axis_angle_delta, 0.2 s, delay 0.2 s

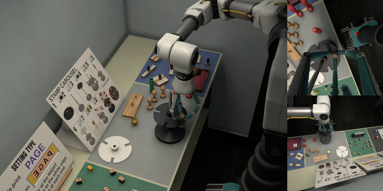R 349 -59 121, 0 -1 -100, -63 78 0, 22, tips 0 -18 199, 15 8 199, -15 9 199. Base. Camera 74 830 1140, 31 -64 -70, -91 -40 -4

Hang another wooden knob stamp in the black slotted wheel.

position: 0.0 -0.2 2.2; rotation: 0.05 0.07 1.00 1.0; gripper: 4.0; thumb: 0.0 -0.8 0.0; index: 0.7 0.4 0.0; middle: -0.7 0.4 0.0
